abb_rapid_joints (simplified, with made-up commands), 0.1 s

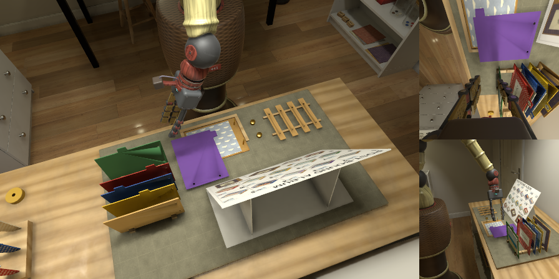R joints 13 13 35 99 -47 34 -64, 524 -231 167, 1 -42 -91, 100 2 0, 44. Torso joints 285. Base. Camera 1005 -221 831, -51 11 -85, 28 96 -4
MoveAbsJ [13.2,13.3,35.4,99.5,-46.7,34.3,-64.5], v10, fine, tool0;
g_MoveTo 44.2;
Set_torso [284.7];
Set_base [0.0,0.0,0.0];

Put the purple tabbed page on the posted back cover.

MoveAbsJ [16.7,18.7,29.5,98.5,-29.1,31.4,-83.1], v300, fine, tool0;
g_MoveTo 44.0;
Set_base [-0.1,0.2,0.0];
